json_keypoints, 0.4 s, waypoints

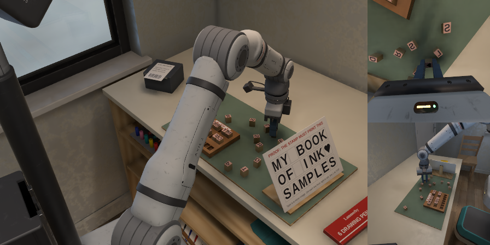R 616 256 42, 0 0 -100, 77 64 0, 18. Camera -80 -481 876, 36 70 -62, 86 -51 -8
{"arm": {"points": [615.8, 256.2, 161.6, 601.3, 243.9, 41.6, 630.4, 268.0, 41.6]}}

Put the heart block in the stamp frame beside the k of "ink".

{"arm": {"points": [577.2, 292.7, 199.2, 569.1, 287.3, 79.2, 585.9, 298.2, 79.3]}}
